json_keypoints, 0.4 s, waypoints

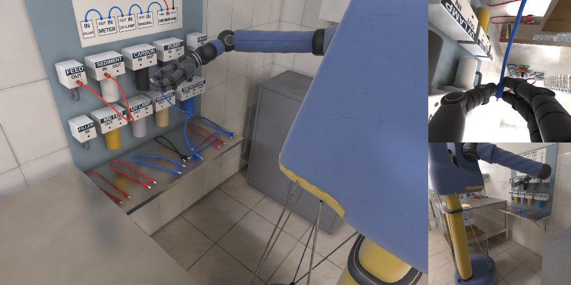R 806 88 1166, 13 93 -34, -99 11 -10, 7, tips 0 -16 176, 15 13 178, -15 14 178. Base. Camera -124 678 1644, 58 -58 -57, -69 -73 4
{"arm": {"points": [790.6, -23.8, 1207.1, 819.9, 86.4, 1167.4, 792.9, 89.3, 1164.8], "thumb": [0.0, -16.1, 176.4], "index": [15.2, 13.2, 178.0], "middle": [-15.2, 14.3, 178.4]}, "base": [0.0, 0.0, 0.000]}

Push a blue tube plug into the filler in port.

{"arm": {"points": [789.4, -16.3, 1225.8, 817.5, 96.3, 1193.4, 797.7, 98.9, 1191.5], "thumb": [0.0, -1.0, 170.0], "index": [15.2, 2.8, 173.7], "middle": [-15.2, 1.9, 173.9]}, "base": [-0.3, -0.1, 0.000]}
